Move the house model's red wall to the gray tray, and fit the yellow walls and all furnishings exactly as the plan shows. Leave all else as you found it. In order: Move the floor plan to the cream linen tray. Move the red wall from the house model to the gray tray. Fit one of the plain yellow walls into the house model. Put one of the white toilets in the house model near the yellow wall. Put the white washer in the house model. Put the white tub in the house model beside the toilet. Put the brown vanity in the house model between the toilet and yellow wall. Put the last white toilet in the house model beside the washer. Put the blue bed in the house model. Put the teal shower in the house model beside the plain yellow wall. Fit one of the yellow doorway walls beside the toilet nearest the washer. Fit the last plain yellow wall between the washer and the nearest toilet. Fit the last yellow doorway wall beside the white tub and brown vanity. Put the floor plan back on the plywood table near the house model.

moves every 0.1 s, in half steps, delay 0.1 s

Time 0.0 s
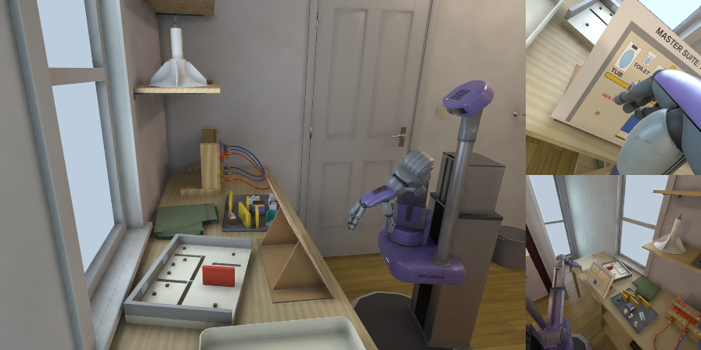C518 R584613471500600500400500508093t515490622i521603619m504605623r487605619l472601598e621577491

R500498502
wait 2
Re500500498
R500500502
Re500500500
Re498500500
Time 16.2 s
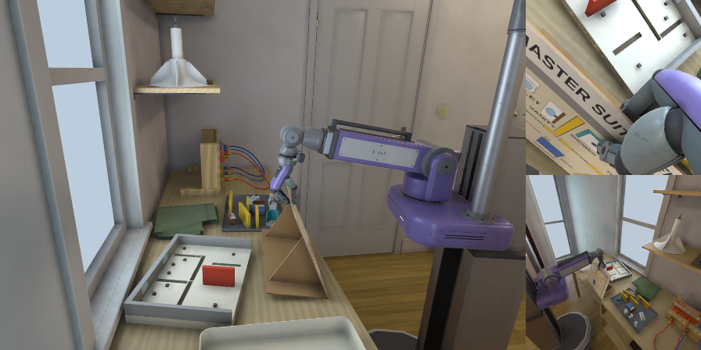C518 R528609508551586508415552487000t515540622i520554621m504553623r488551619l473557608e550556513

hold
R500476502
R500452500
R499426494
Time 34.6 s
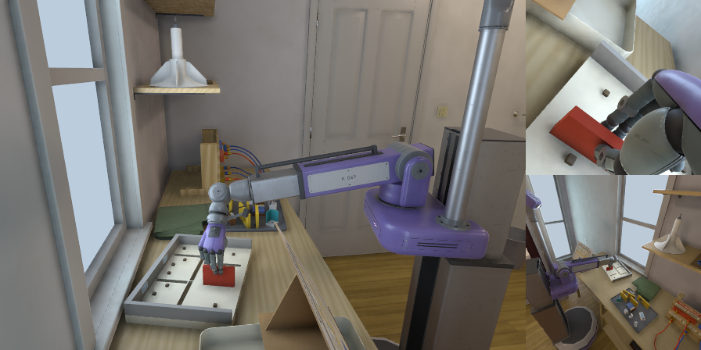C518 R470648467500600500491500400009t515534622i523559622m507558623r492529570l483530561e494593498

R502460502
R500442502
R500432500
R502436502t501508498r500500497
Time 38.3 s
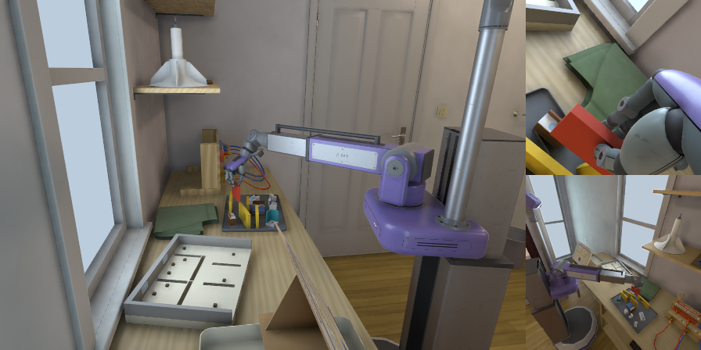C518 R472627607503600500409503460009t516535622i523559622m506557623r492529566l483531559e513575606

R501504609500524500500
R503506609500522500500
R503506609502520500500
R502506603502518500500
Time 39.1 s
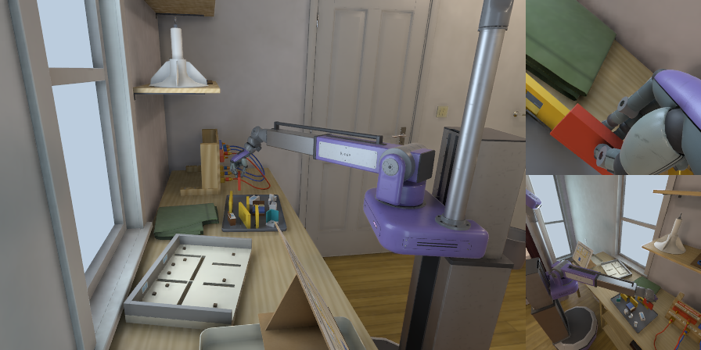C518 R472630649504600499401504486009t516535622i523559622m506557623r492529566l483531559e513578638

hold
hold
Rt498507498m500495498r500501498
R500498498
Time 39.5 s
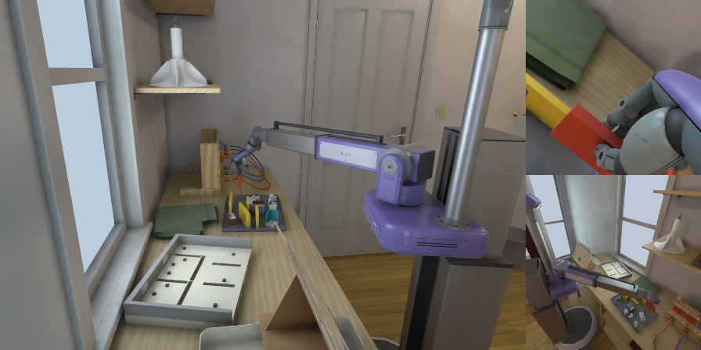C518 R473630652504600500401504488009t516535622i523559622m506557623r492529566l483531559e514578639

hold
hold
R499498496
hold
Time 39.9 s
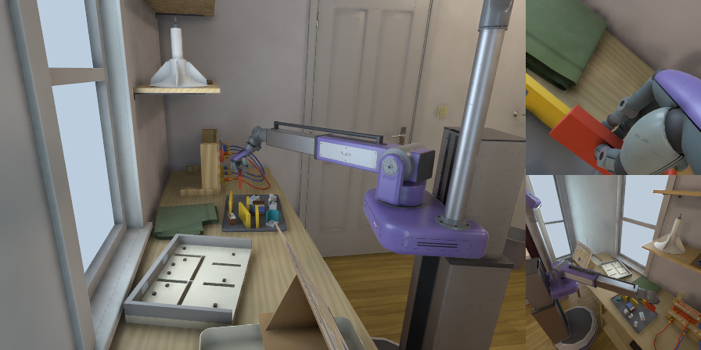C518 R472630652504600500401504488009t515534622i523559622m506558623r492529566l483531558e513578639

hold
hold
R501528496
R503558495498502502500
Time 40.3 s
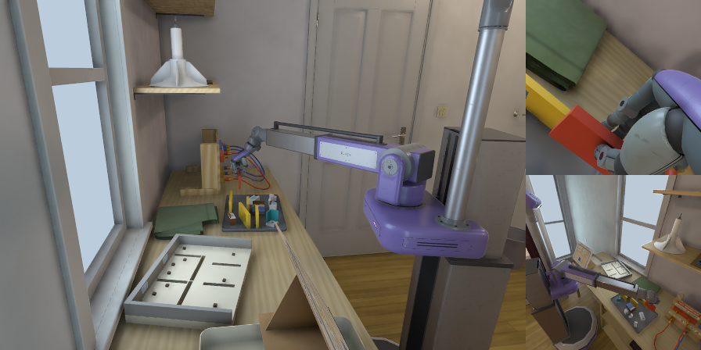C518 R472632651504600500401504488009t515534622i523559622m506558623r492529566l483531558e513580639

R503578495
R504578497
R500564498498500500500
R500544498
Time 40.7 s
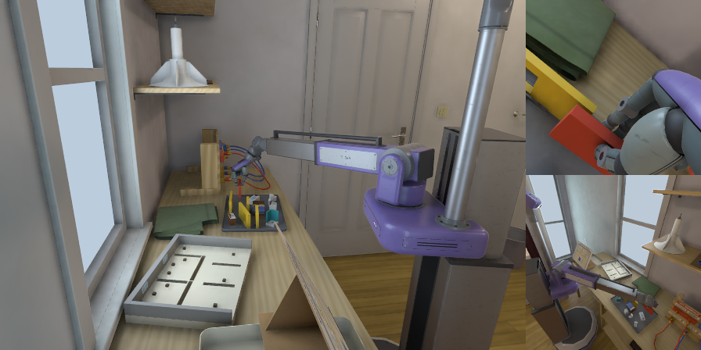C518 R473646651503600499401503489009t515534622i523559622m506558623r492529566l483531558e514593639

R502524500t500507498
hold
hold
hold
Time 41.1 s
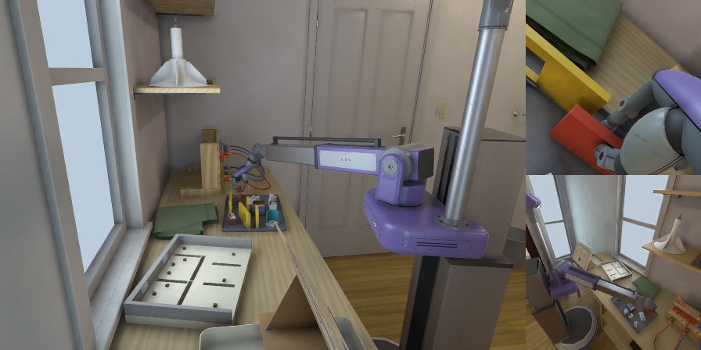C518 R472651651503600498401503489009t515534622i523559622m506558623r492529566l483531558e514596639

hold
hold
R502496498
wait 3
R500500500500498500500
R500502500
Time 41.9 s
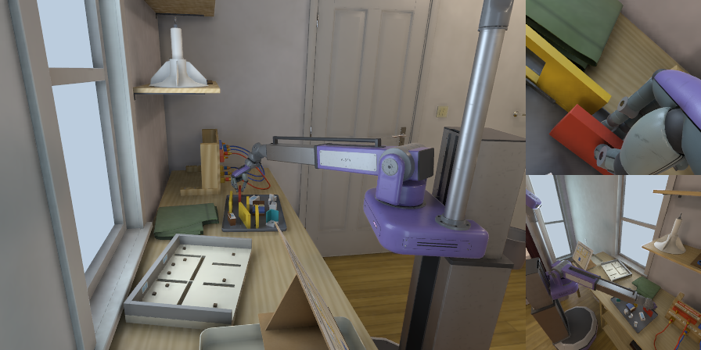C518 R472651651503600498401503488009t515534622i523559622m506558623r492529566l483531558e514596639

R500504500
R502504500
hold
R502500498
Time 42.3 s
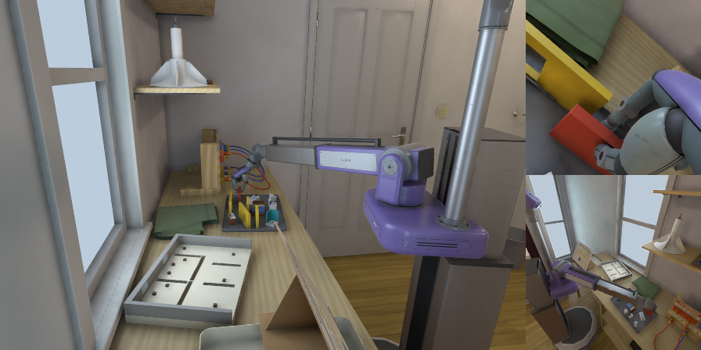C518 R472652651503600498401503488009t515534622i523559622m506558623r492529566l483531558e514597639

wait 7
R502500500t500504499i500499500m500497499r500500499
Rt499500500i500501500m500501500r500500501l501500500
Rt500499500r499500500l499500500
Ri500501500m500501500r500500499l499500500
Rt500499500i500501500m500501500r500500499l500500501
Rt500499500i500502501m500501500l501500500
Rt500495500i500505501m500505500r500500501l501500501
Rt500492499i500508500m500509499r500500505l500501504
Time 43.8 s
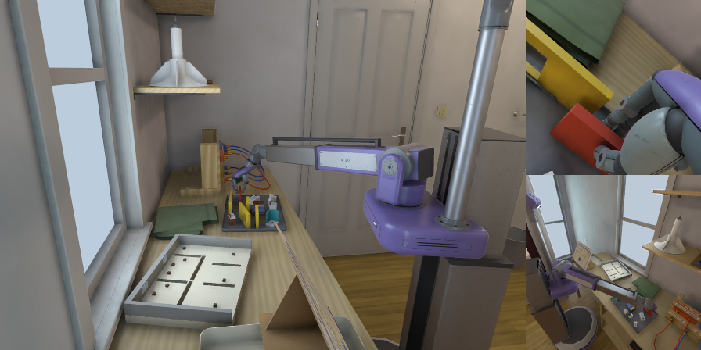C518 R473652651503600498401503488015t515532622i523562623m507561624r492529566l483531558e514598639

Ri500507500m500509499r500499506l500500508
Rt500496500r499500506l500500505
Rt500499500r499500505l500500506
Rl500500504
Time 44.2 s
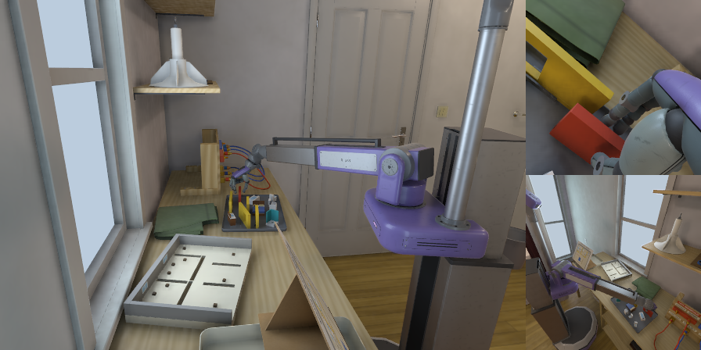C518 R473652651503600498401503488029t515525622i523569623m507570623r492529573l482531565e514598639

Rr500501503l500500504
Rl500501502
Rr500501501l500501502
Rr500501501l500501502
Rl500501502
R500496498r500501501
R500482498
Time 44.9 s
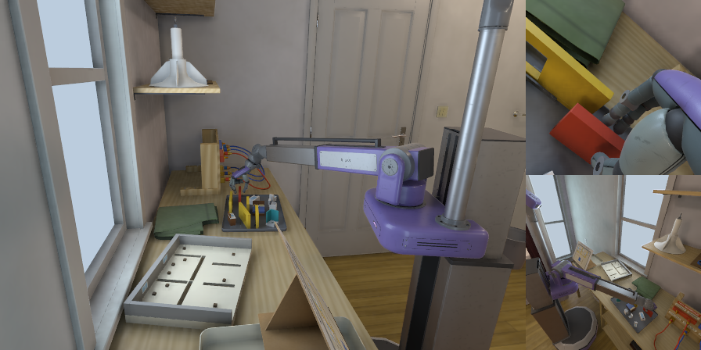C518 R472652651503600498401503488029t515525622i523569623m507570623r492531578l482532570e514598639

R502466498
R502454500
R502454500
R502470498
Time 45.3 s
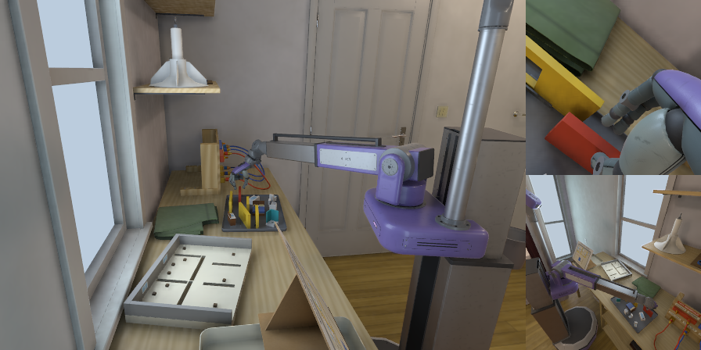C518 R473645651503600498401503488029t515525622i523569623m507570623r492531578l482532570e514591639

R502486498
hold
hold
R508488476t500501500i500498500m500499500
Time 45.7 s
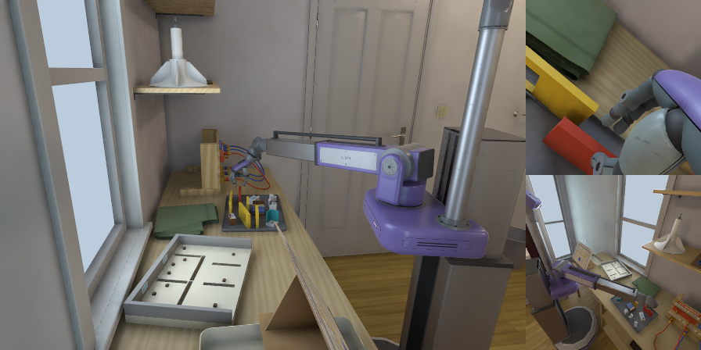C518 R473643651503600498401503488029t515525622i523569623m507570623r492531578l482532570e514590639

R517480453502502502500i500499500m499500500
R525474429t500506499i500496500m500498500r500499498l501500499
R531476416500504502500t500501500i500498500m500499500r500500499l501500501
R534486409500506502500m501500500
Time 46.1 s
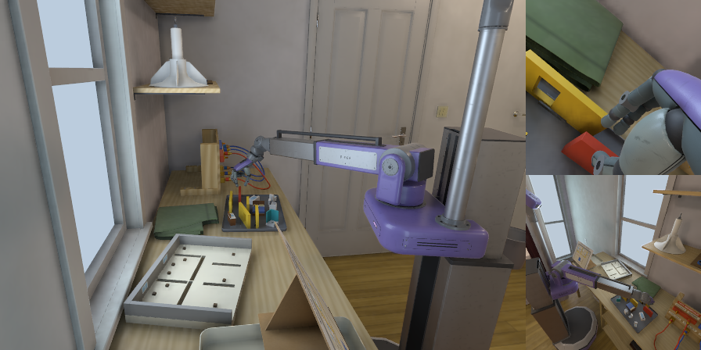C518 R477639638502600499401502490024t515529621i523566623m506568623r492531578l482532570e519586626

R532498410500506502500t500505499i500496499m500497499r500500499l501500500
R531510414500504502500t500500501i501500500m500499501r499500500l500500501
R528518425500504502500t500501500i500499500m499499500
R522520438t501505498i500498499m500497499r500499497l500500498
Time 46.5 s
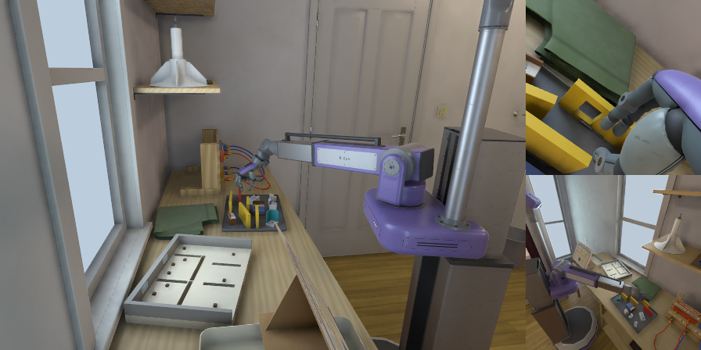C518 R484641619500600500400500494022t515530622i524565623m506567623r491531578l482532571e527588608

R516516451500502500500t500499500i500501500m500499500r500500499l500501500
R510510472
Rm500501501r500500501
Rl501500501
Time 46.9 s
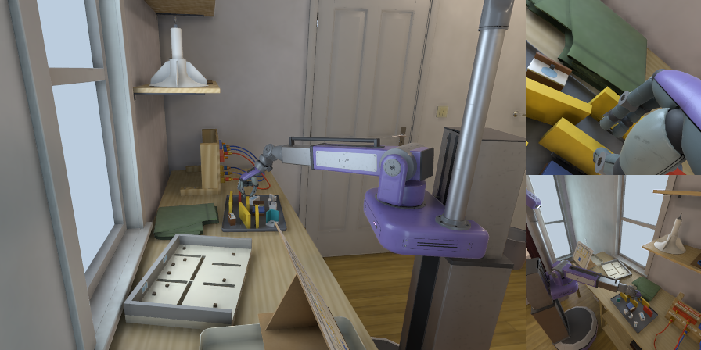C518 R485643614500600500400500494022t515529622i524566623m506566623r491531578l481533570e530590601

hold
hold
R500520500
R500540500
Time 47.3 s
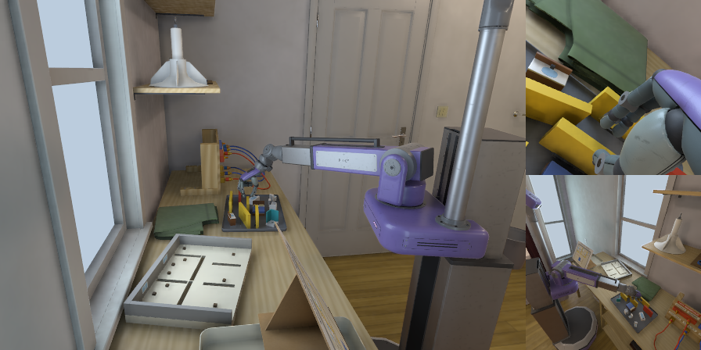C518 R485645614500600500400500494023t515529622i524566623m506566623r491531578l482532570e530591601

R500544502
R500534502
R500518500
hold
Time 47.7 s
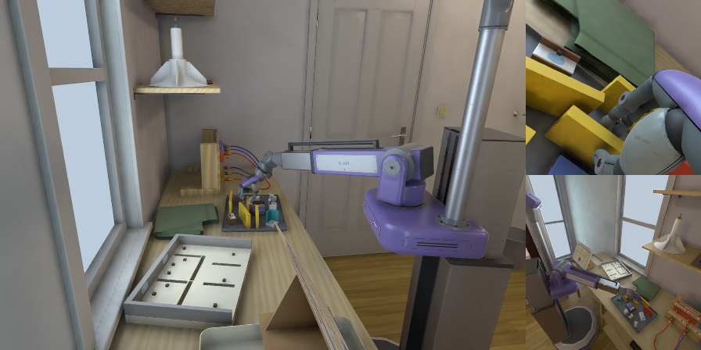C518 R485652614500600500400500494023t515529622i524566623m506566623r491531578l482532570e529597602

hold
hold
Rt500503500i500497500m500496500
Rt500505500i500496500m500495500
Ri500495500m500495500
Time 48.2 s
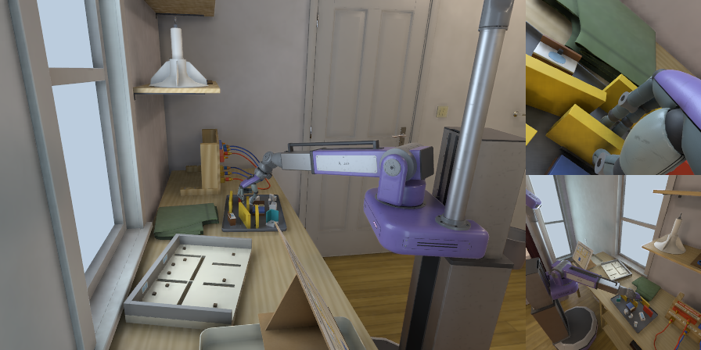C518 R485652614500600500400500494016t515532622i524563623m506563623r491531578l482532570e529597602

Rt500504500i500495499m500495500
Rt500504500i500495499m500495500
Rm500495500
Rt500500499i500503501m500499500
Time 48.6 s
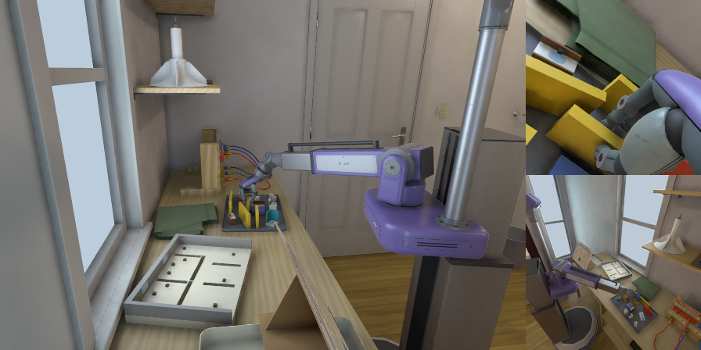C518 R485652614500600500400500494010t515534622i524559622m507559623r491531578l482532570e529597602

Rt500504498i499502500m500498498r500500497l501500499
Rr500499496l501499497
Rt500506499i499498500m500496499r500499496l501499496
Rr500499496l501499496
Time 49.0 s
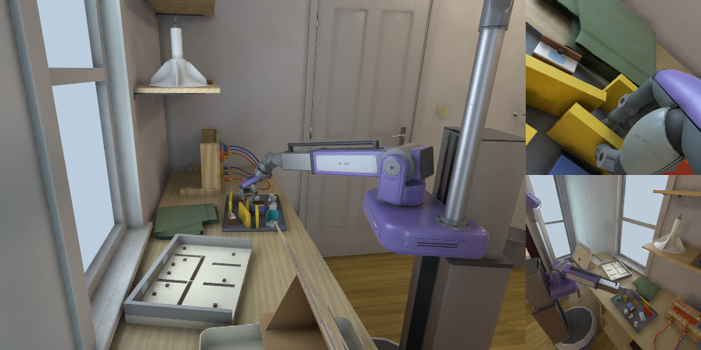C518 R485652614500600500400500494011t515535621i523561622m507559623r491531576l482531567e529597602

Rr500499496l501500497
Rr500499496
R502496500m499496498l501500499
R502480500
R502458500
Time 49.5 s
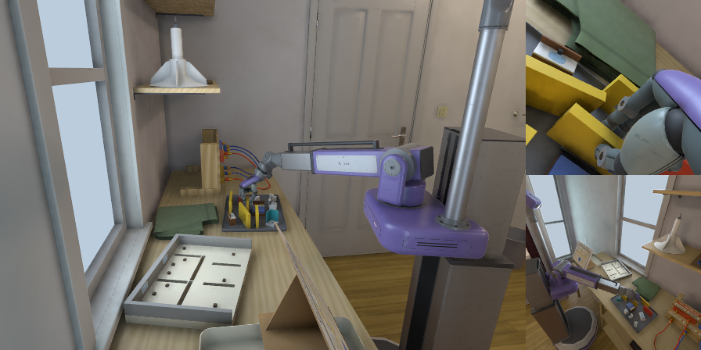C518 R485651614500600500400500494010t515535622i523560622m506559623r492529572l483531564e530596602

R500430500
R500410500
R502410498
R502424498
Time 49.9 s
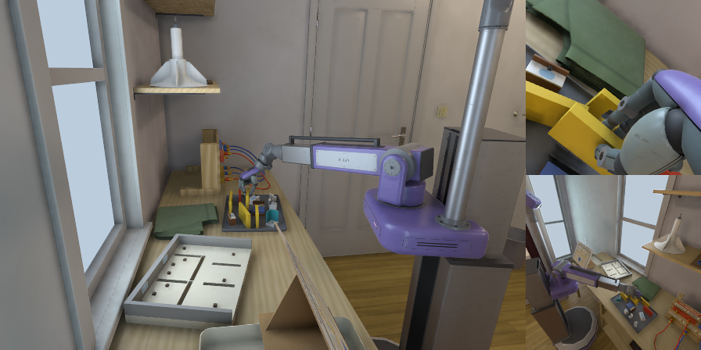C518 R485635614500600500400500494010t515535622i523560622m506558623r492529572l483531564e530582601

R500454500
hold
hold
R502498500
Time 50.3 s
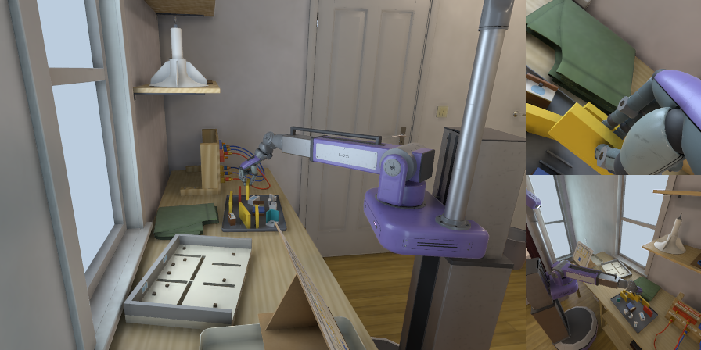C518 R485629614500600500400500494010t515535622i523560622m506558623r492529572l483531564e530578602

hold
B500496500
B500484500
R500500502 B500471500
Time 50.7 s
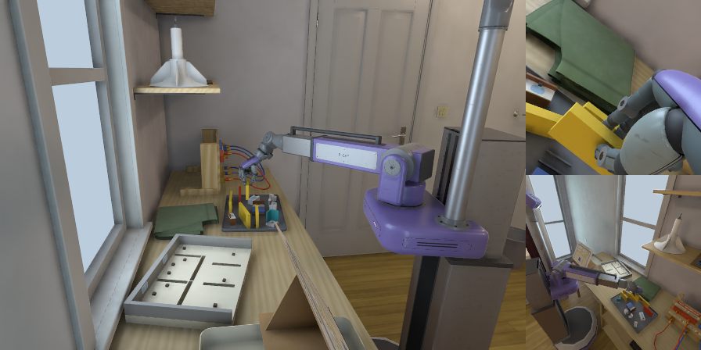C518 R485629616500600501400500494010t515535622i523560622m506558623r492529572l483531564e530578604

B500468500
B500476499
hold
hold
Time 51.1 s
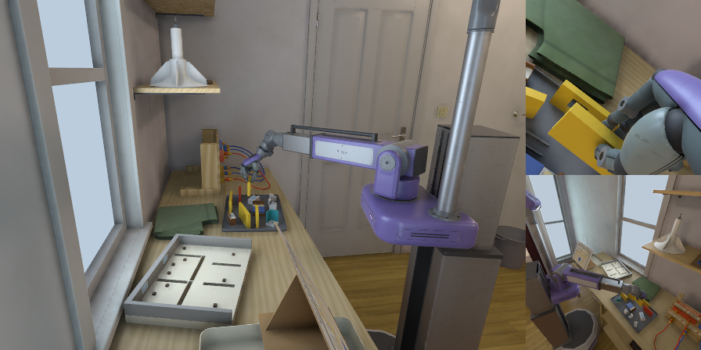C518 R486629628500600500400500494010t515535622i523560622m506558623r492529572l483531564e531578615

hold
hold
hold
hold
